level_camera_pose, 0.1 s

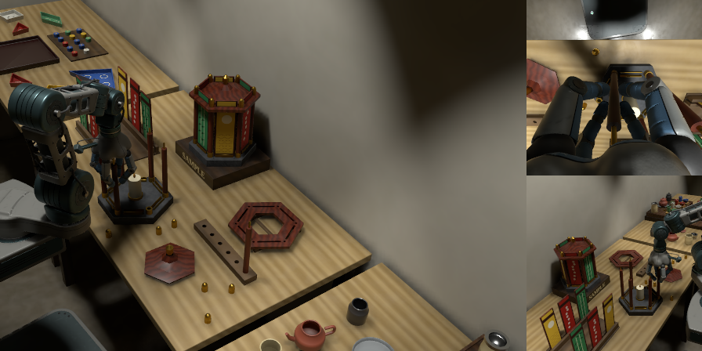R -356 1099 1405, 0 100 0, 16 0 99, 26, tips 0 -23 157, 22 0 157, 0 23 157, -23 0 157. Base. Camera 1269, 5 60 80, 100 -8 0
R411775601500600500516500599026t500500500i500500500m500500500r500500500 B500500500

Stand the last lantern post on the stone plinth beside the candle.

R411771601500600500516500599032t500497500i503500500m500503500r498500500
